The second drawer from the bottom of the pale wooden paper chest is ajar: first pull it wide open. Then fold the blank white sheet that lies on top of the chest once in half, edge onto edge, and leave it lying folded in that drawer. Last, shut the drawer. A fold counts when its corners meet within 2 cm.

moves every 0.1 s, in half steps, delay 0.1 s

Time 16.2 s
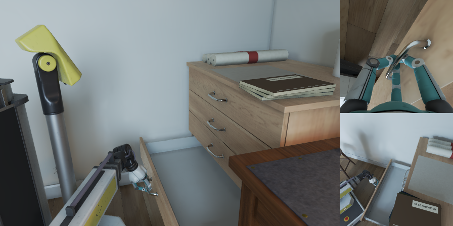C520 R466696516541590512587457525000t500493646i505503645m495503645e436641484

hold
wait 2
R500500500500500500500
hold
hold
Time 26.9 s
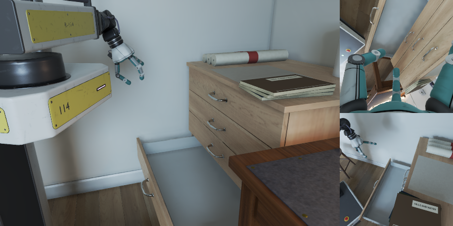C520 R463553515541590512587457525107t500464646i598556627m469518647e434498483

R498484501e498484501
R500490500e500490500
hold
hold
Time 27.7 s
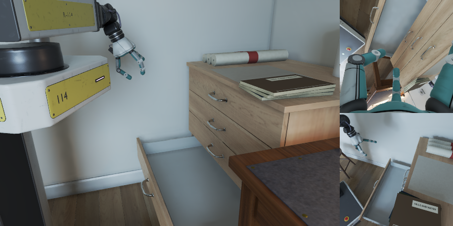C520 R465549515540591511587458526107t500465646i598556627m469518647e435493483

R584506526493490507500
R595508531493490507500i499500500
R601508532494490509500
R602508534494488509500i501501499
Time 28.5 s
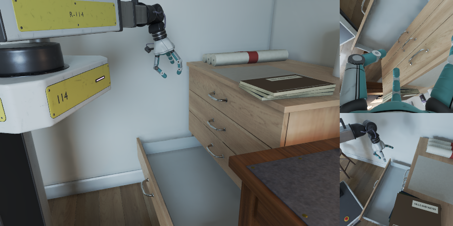C520 R503552528528596508586472542105t500466645i596556628m469518647e472493499

R602506534494488509500
R602504534494488509500i502501498
R601504532494488509500
R601504532495490511500
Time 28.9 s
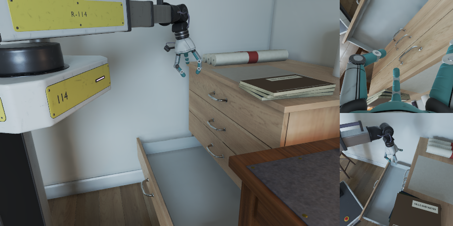C520 R521553534521597506584478549106t500466646i598557627m469518647e494493509

R603504533494490509500i502501498
R603504533494488509500i502501498
R602502534497488510500
R602502534497488510500i501501498
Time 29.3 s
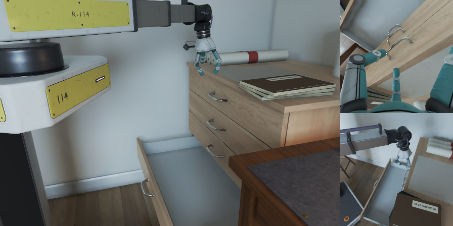C520 R544554541513599503581487558108t500466646i601558624m469518647e517493518

R603502533497488510500i502501498
R602502534497488510500
R599502533497488510500t500500499i502501498
R589500530496488508500
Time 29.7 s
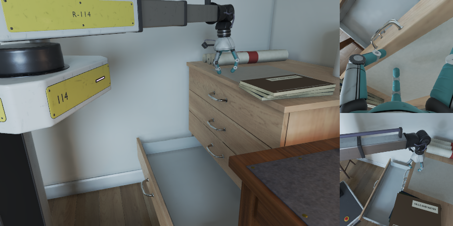C520 R564555548506600502576494564109t500466646i601558623m469518647e541493527

R576500525497490507500i499500501
R559498517499494506500i500500499
R542498512498496504500
R522500507i502501498
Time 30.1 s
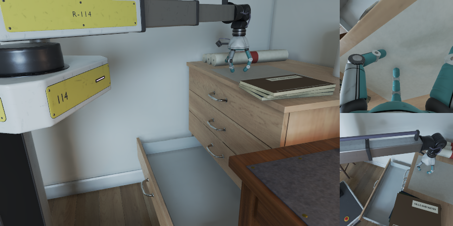C520 R579555552501600501573499569108t500466645i600558624m469518647e559493534

R507500503i502501498
hold
hold
Ri501500499
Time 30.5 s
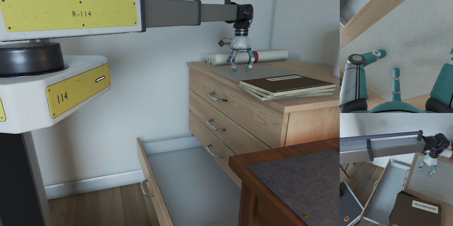C520 R580555553500600500572500569109t500466645i601559623m469518647e562493536

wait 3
R500502500i501501499
R500504500
R500506500
R500506500i499500501
R500506500i498499502
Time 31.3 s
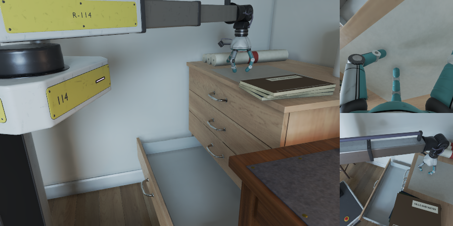C520 R580556553500600500572500569109t500466645i602559622m469518647e562494536

R500508500i499499502
R500508500
R500510500i499499502
R499510498i499500501
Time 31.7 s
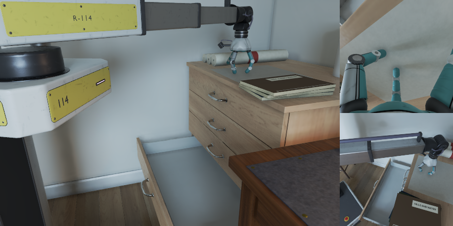C520 R580557553500600500572500569108t500466645i600558624m469518647e562496536

R499510498i500500499
R500498500i502501498e500498500
Rt500500501i502501498m500498501
Ri502501498
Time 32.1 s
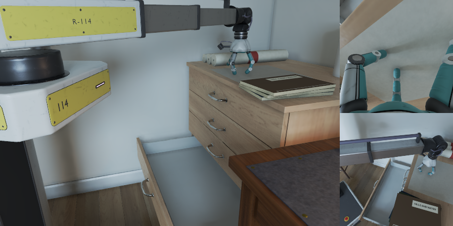C520 R580558553501600499572499569106t500467645i599557626m469519645e562497536

Ri502501498m500500501
R500500500t500499500i501501498
Rt500499500i501501498
Ri499500500
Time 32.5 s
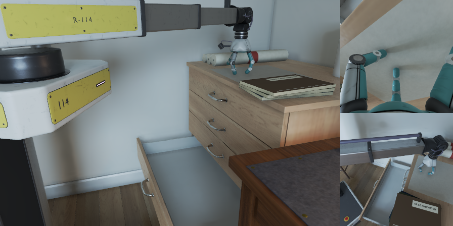C520 R580558553501600500572500569107t500467646i600558624m469518646e562496536

R500502500i498499502
hold
hold
hold
R490500500
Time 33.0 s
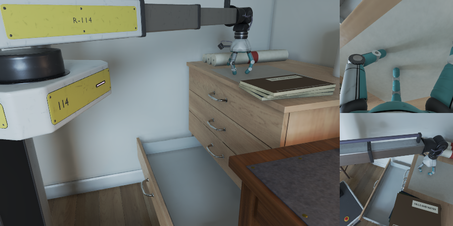C520 R580558553501600500572500569106t500466646i597556627m469518646e562497536

R480500497
R465500492501498502500
R459500490
R451500490501496504500
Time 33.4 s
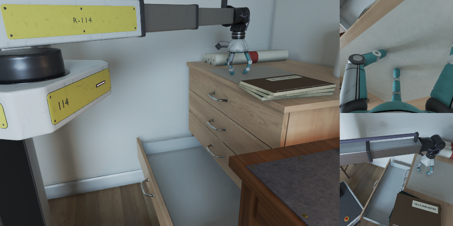C520 R577558552501600500572499570106t500466646i597556627m469519646e559497535

R451500490
R454500491
R461500490500498503500
R470500492
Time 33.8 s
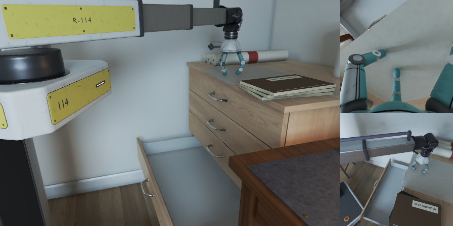C520 R568558550501600500570499571107t500466646i597556627m468520646e551497532

R477500494
hold
hold
hold
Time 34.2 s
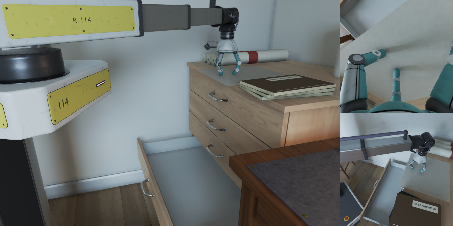C520 R564558549501600500570500572107t500466646i597556627m468520646e546496531

hold
R497494500e502494499
R497486500e500486497
R498482501e502484499
hold
